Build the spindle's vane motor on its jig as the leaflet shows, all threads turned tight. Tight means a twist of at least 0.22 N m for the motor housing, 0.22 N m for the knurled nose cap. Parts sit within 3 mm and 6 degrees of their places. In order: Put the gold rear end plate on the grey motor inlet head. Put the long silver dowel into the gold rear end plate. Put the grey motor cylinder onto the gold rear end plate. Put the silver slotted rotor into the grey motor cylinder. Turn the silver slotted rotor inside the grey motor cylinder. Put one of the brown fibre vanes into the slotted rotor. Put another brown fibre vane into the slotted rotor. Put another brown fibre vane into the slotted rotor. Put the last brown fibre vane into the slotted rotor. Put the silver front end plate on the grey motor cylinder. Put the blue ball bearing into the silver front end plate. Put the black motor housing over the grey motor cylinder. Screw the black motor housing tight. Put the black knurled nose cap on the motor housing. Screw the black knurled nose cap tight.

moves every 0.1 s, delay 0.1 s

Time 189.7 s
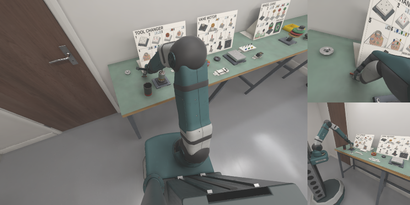C558 R480649410464593504509499600000t515538625i517551626m507544567e523542318

R468500490500494500500
R467499489500494500500
R468499489500494500500
R469500490500494500500
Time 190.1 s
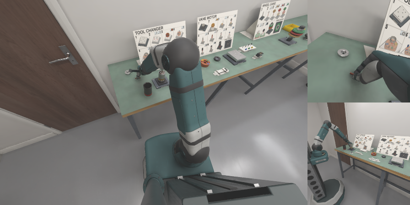C558 R466649405464593500499499600000t515538624i517552626m506544567e517543316

R469500491500494500500
R470500491500495500500
R472500492500495501500
R474500493500496501500
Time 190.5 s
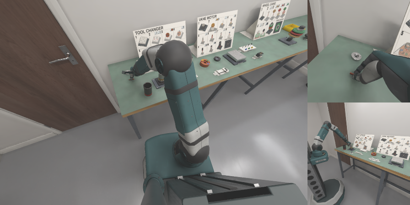C558 R454649402464593497491499600000t515538624i517552626m506544567e513544316

R474500493500496500500
R474500493500495500500
R474499494500495500500
R480500495
